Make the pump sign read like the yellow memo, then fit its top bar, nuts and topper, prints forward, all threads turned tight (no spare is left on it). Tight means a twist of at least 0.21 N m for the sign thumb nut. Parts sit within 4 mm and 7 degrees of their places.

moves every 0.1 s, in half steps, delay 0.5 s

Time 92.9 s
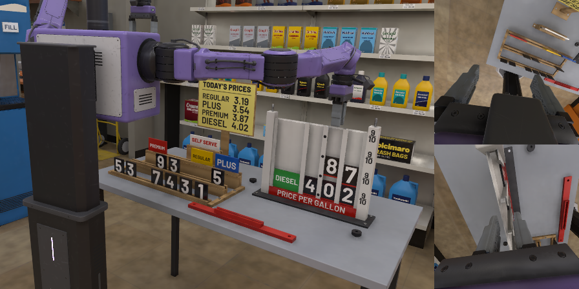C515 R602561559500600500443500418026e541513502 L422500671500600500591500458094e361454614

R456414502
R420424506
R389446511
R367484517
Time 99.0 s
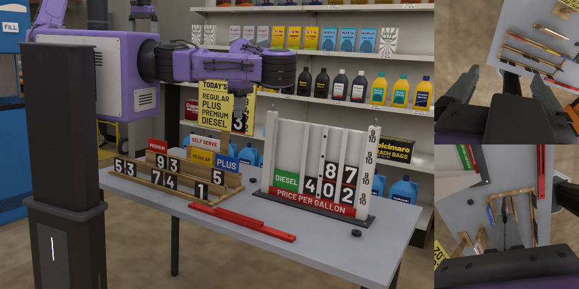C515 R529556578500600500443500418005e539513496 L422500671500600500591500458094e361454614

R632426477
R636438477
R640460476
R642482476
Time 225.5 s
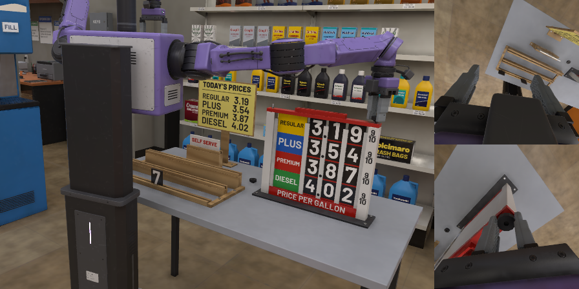C515 R625553542500600500519500402029e547505512 L428500697500600500594500465094e371453636

R500500496500646500500
R500500496500644500500
R500500496500644500500
R497500494500644500500
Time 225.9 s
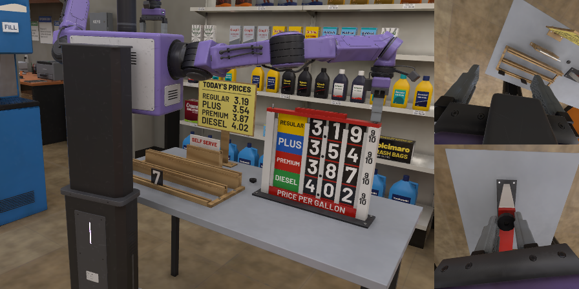C515 R625553543500600500437500423029e547501512 L428500697500600500594500465094e371454636

R497500494500646500500
R497500494500646500500e495462513
R495500494500646500500
R495500494500644500500
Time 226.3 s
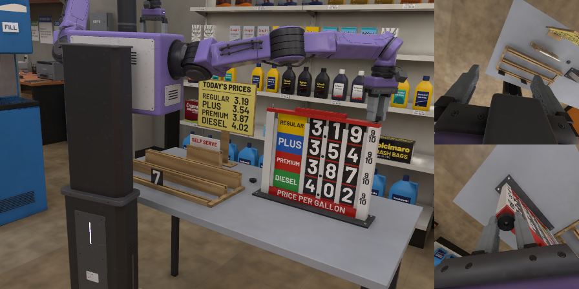C515 R626553543500600500402500481029e547497513 L429500697500600500594500465094e371454636

R495500494498644502500
R494500497498644502500
R494500497500644502500
R494500497500644502500
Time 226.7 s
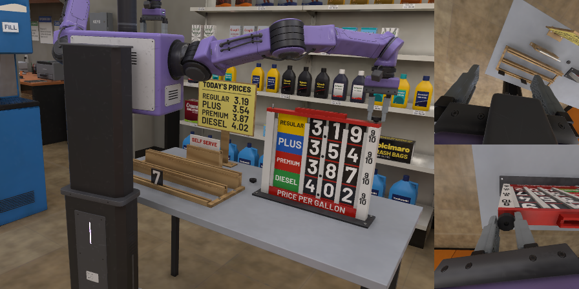C515 R626553543500600501417500556029e546492515 L429500697500600500594500465094e371454636

R494500497500644502500
R494500497500644502500
R494500499500646502500
R494500499500646502500
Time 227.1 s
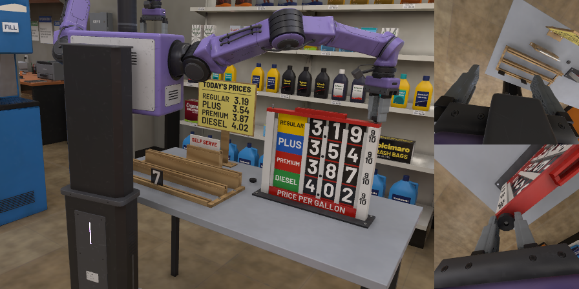C515 R626553543501600500481500598029e546487518 L429500697500600500593500465094e371454636

R494500499500646500500
R496500500500644500500
R496500500500644500500
R496500500500644500500
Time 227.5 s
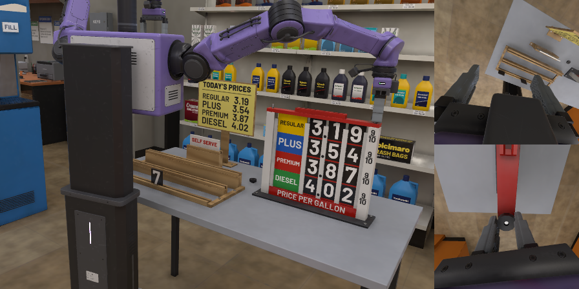C515 R626553542500600500556500583029e546481522 L429500697500600500593500465094e371454636

R496500500500644500500
R498500500500638500500
R498500500500602500500
hold
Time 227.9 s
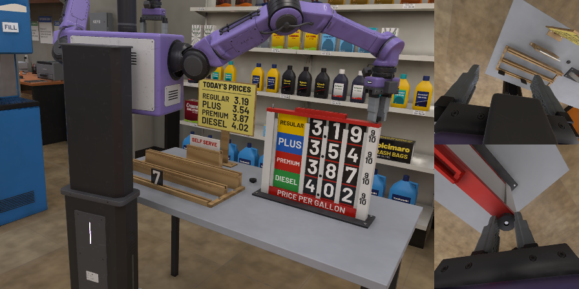C515 R626553542500600500600500510029e545477529 L429500697500600500593500464094e371454636

hold
hold
hold
hold
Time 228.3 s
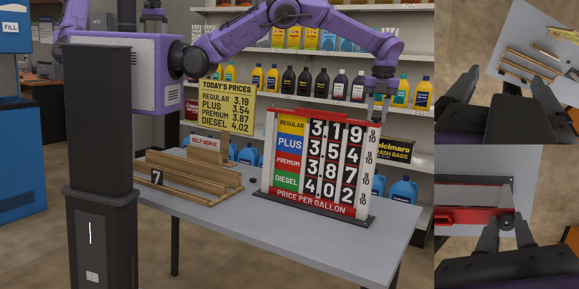C515 R625553542500600500584500446029e545473536 L429500697500600500593500465094e371454636

R500500500500486500510
R500500500500464500500
R500500500500426500500
R500500500500392500500
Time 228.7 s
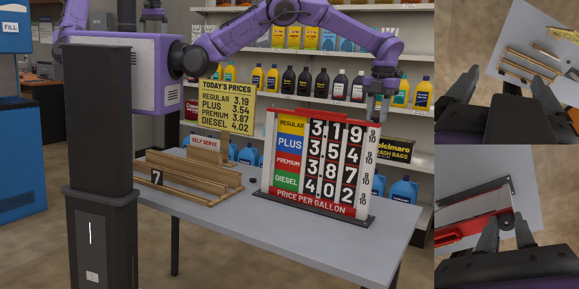C515 R625553542500600500574500433029e545473537 L428500697500600500594500465094e371454636

R500500500500368500500
R500498500500358500500
R500500500500352500500
R500500500500352500500
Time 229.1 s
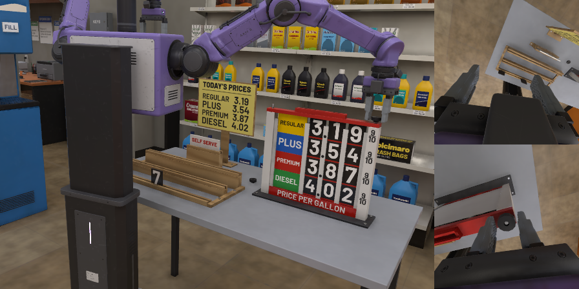C515 R625553542500600500580500440039e545473535 L428500697500600500594500465094e371454636

R500500500500350500500e501536454
R500500500500352500500
R500500500500350500500
R500500500500352500500
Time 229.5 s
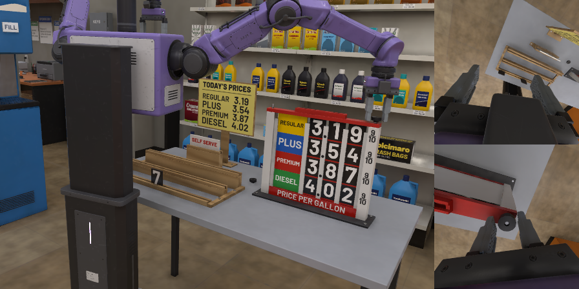C515 R625553542500600500600500505039e545476529 L428500697500600500594500465094e371454636

R500500500500350500500
R498500500498350500500
R498500500498350500500
R498500500498352500500
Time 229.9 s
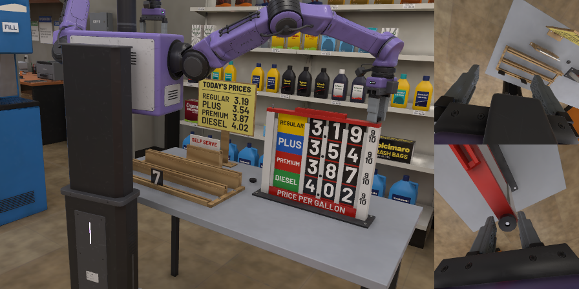C515 R626553542500600500565500576039e545482522 L428500697500600500594500465094e371454636

R500500500500352500500
R500500500500352500500
R500500500500350500500
R500500500500350500500
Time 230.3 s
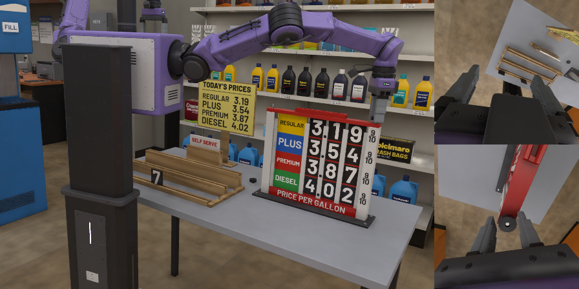C515 R626553542500600500490500599039e546488517 L428500697500600500594500465094e371454636

R500500500500350500500
R500498500500350500500
R498500502500350500500
R498500502500350500500
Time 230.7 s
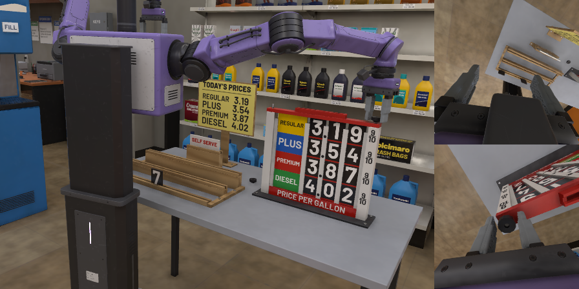C515 R625553542500600500421500561039e546493514 L428500697500600500594500465094e371454636

R500500500500352498500
R500500500500352498500
R500500500500358498500
R500500500500368500500
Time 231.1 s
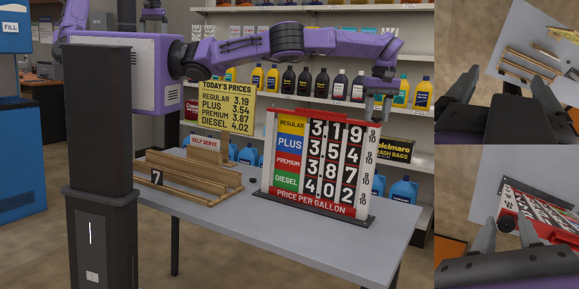C515 R626553542500600500401500485039e547498513 L428500697500600500594500465094e371454636

R500498500500394500500
R500498500498422500482
R498498500500450500500
R498500500500476500500
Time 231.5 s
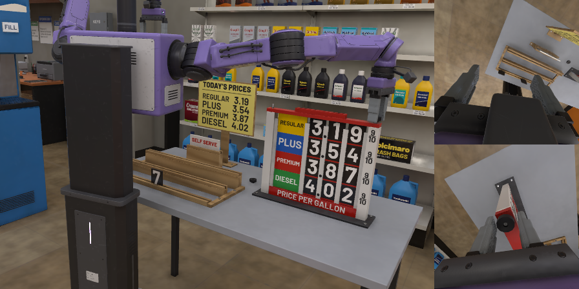C515 R625553542500600500451500413039e547502512 L428500697500600500594500465094e371454636

R500500500500528500500
R500500500500580500500e498482502
R500500500500620500500
R500500500500638500500
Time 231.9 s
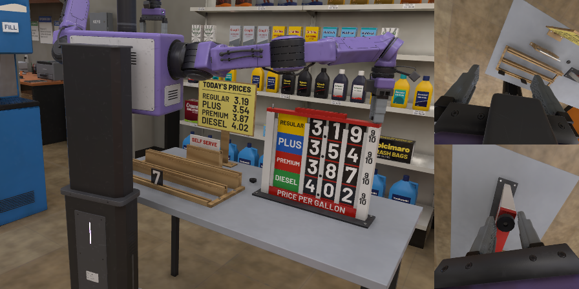C515 R626553542500600500496500400039e548505512 L429500697500600500594500465094e371454636

R500500498500644500500
R500500496500646500500
R500500496500646500500
R498500496498646500500
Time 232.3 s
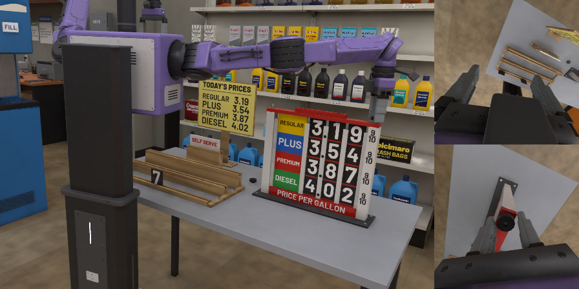C515 R626553542500600500480500402029e547503512 L428500697500600500594500465094e371454636

R498500496500646500500
R498500496500646502500
R498500496500646502500
R498500496500646502500
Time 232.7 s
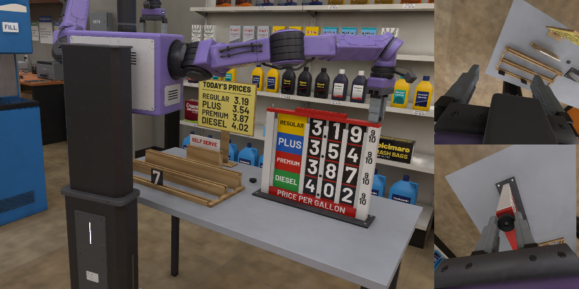C515 R626553543500600500417500444029e547499512 L428500697500600500594500465094e371454636

R498500496500646502500
R496500496500646502500e498460518
R496500496500646502500
R496500496500646502500
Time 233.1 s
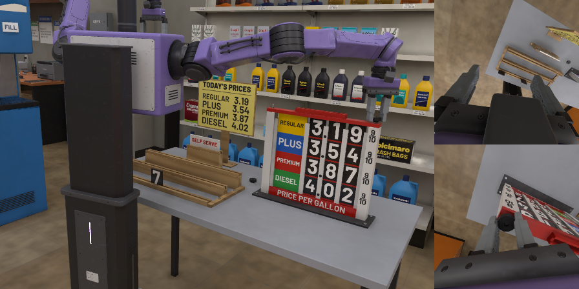C515 R626553543500600500402500519029e546495514 L429500697500600500594500465094e371454636

R496500496500646502500
R496500496500646502500
R496500496500646502500
R496500498500646500500
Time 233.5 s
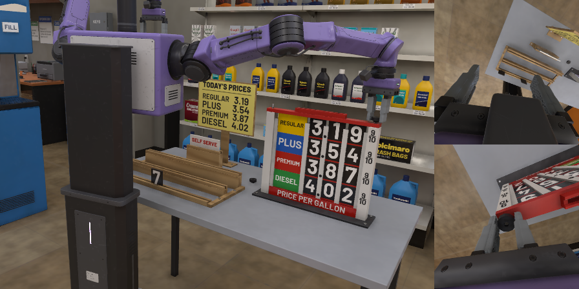C515 R626553543500600500445500583029e546490516 L429500697500600500594500465094e371453636

R496500498500646500500
R496500498500646500500
R496500498500646500500
R496500498500646500500
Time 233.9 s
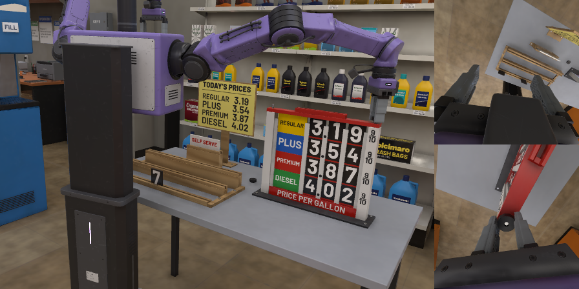C515 R626553542500600500521500598029e546484520 L429500697500600500594500465094e371453636

R496500498500646500500
R496500498500646500500
R498500500500646500500
R498500500500640500500
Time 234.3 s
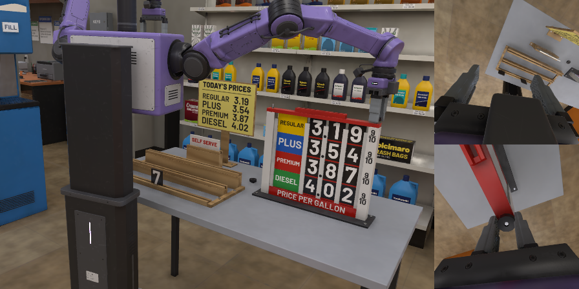C515 R626553542500600500584500554029e546479525 L429500697500600500593500465094e371453636

R498500500500604500500
hold
hold
hold
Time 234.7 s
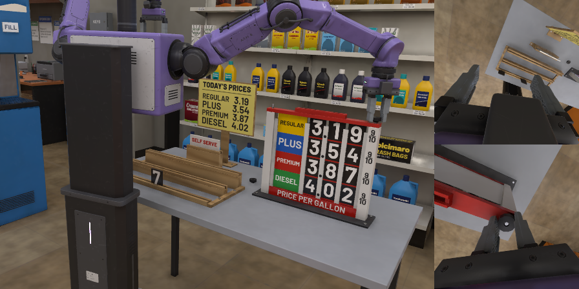C515 R626553542500600500598500478029e545475532 L429500697500600500593500465094e371453636

hold
hold
R498500500500486500510
R498500500500464500500
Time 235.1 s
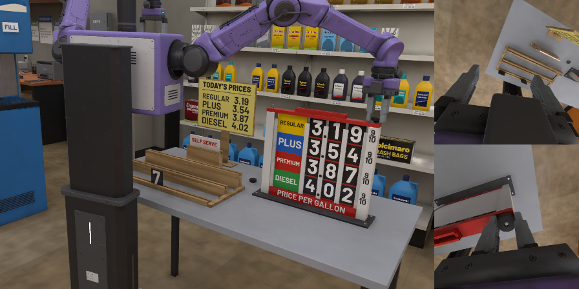C515 R626553542500600500573500431029e546473536 L429500697500600500593500465094e371453636

R498500500500426500500
R500498500500392500500
R500498498500368500500
R500498498500356500500
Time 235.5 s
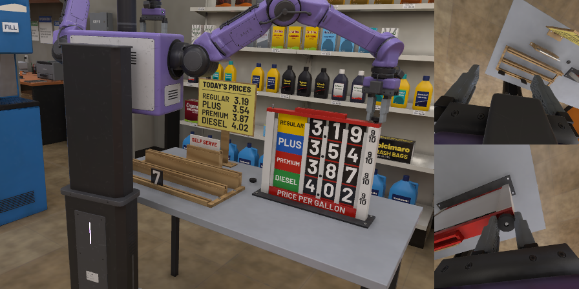C515 R626553542500600500572500431029e546473536 L429500697500600500594500465094e371453636

R500500498500352500500
R500500500500350500500
R500500500500350500500
R500500502500350500500
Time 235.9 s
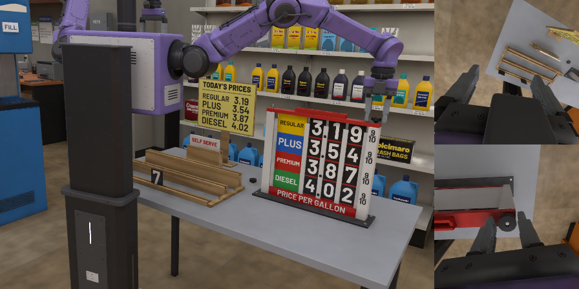C515 R625553542500600500596500473039e545475532 L428500697500600500594500465094e371453636

R500500500498350500500
R500500500498350500500
R500500500500350500500
R500500500500350500500
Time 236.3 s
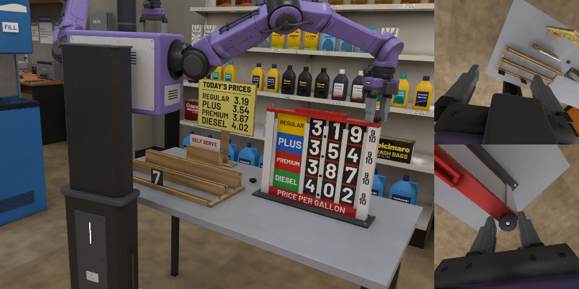C515 R625553542500600500586500551039e545479525 L428500697500600500594500465094e371453636

R500500500500350500500
R500500500500350500500
R500500500500350500500
R500500500500350500500
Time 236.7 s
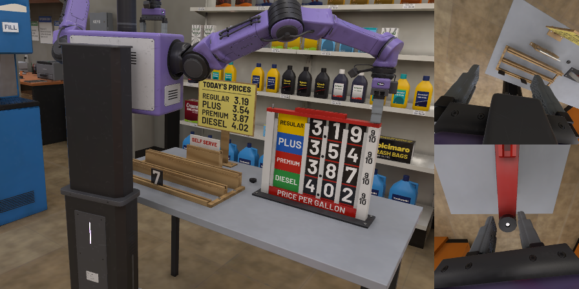C515 R625553542500600500522500598039e546484520 L428500697500600500594500465094e371453636

R498500500498350500500
R498500500498350498500
R498500500500350498500
R500498500500350500500
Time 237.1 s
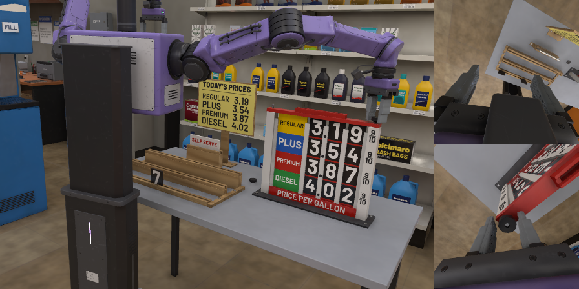C515 R626553542500600500444500583039e546490516 L428500697500600500594500465094e371453636

R500498500500350500500
R500500500500348500500
R500500500500348500500
R500500500500350500500
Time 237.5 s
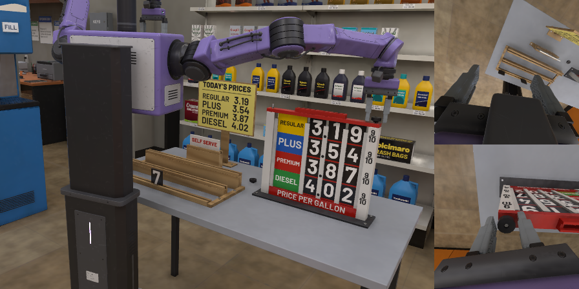C515 R625553542500600500401500516039e546495513 L428500697500600500594500465094e371453636

R500500500500358500500
R500500500500368500500
R500500500500394498500
R500500500500420498482
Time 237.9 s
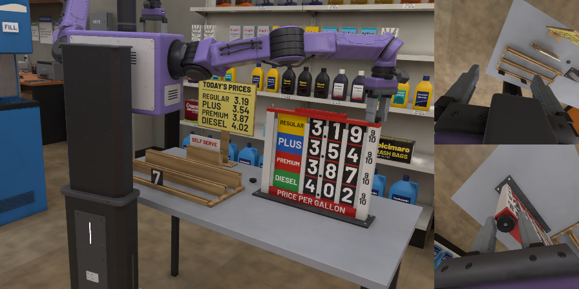C515 R625553542500600500421500439039e547500512 L428500697500600500594500465094e371453636

R498500502500448500500
R498500498498476500500
R498500498498528500500
R498500498500580500500e500482502
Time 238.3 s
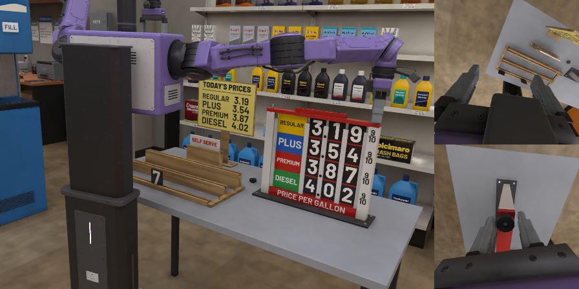C515 R626553542500600500482500402039e547504512 L428500697500600500594500465094e371453636

R498500498500620500490
R498500498500638500500
R498500498500646500500
R498500498500648500500
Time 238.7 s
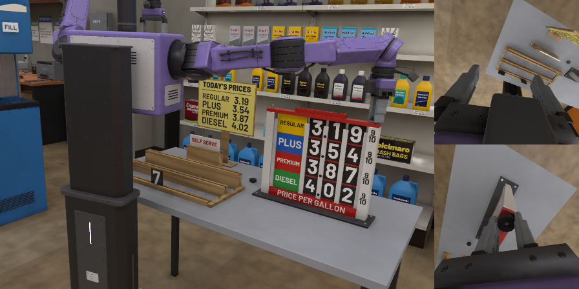C515 R626553542500600500500500400029e547505512 L429500697500600500594500465094e371453636

R498500498500648502500
R498500496500648502500
R498500496500650502500
R498500496500650500500
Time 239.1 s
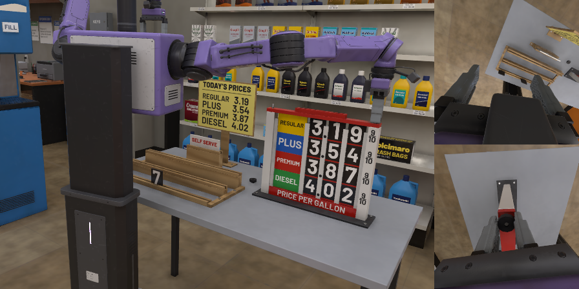C515 R626553543500600500438500421029e547501512 L429500697500600500594500465094e371453636

R498500496500650500500e497464512
R498500496500648502500
R498500496500648502500
R498500496500648502500
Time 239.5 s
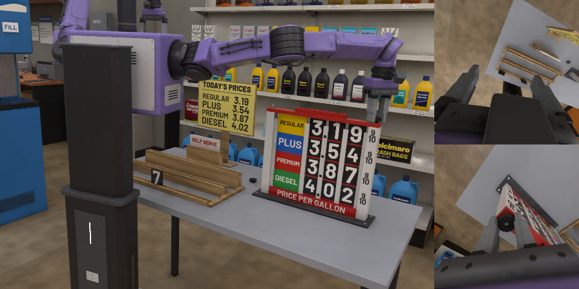C515 R626553543500600500401500488029e547497513 L429500697500600500594500465094e371453636

R496500496500648502500
R496500496500650502500
R496500498500650500500
R496500498500648500500
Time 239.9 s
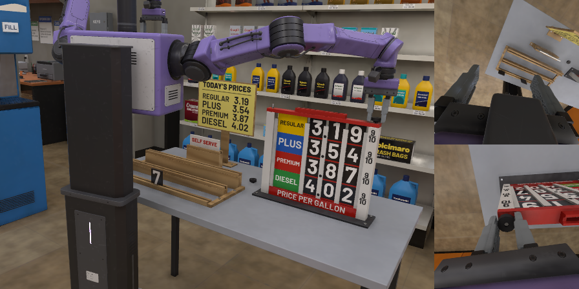C515 R626553543500600500429500570029e546492515 L429500697500600500594500465094e371454636

R496500498500648500500
R496500498500648500500
R496500498500648500500
R496500498500648500500
